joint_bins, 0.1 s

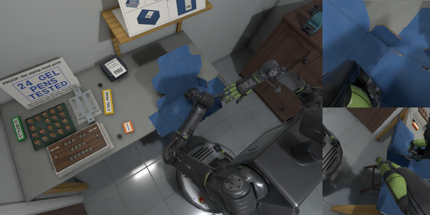R joints 4 59 -2 129 83 -86 -44, 321 -262 784, 9 -14 -99, 15 98 -12, 30, tips 56 104 74, 27 144 97, 4 154 102, -18 145 97, -40 123 85. L joints 42 12 -54 107 24 -94 40, 445 -24 757, -8 2 -100, -92 38 8, 0, tips 21 -44 80, 17 -51 125, 6 -44 74, -10 -40 67, -22 -39 60. Torso joints 299. Base. Camera 223 429 1668, 29 -28 -91, -59 -81 6

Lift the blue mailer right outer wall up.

103 115 153 131 130 127 118 81 128 128 128 128 129 127 128 128 128 128 128 128 128 128 127 128 128 128 128 128 128 128 0 128 128 128 128 128 128 128 128 128 128 128 128 128 128 128 127 128 128 128
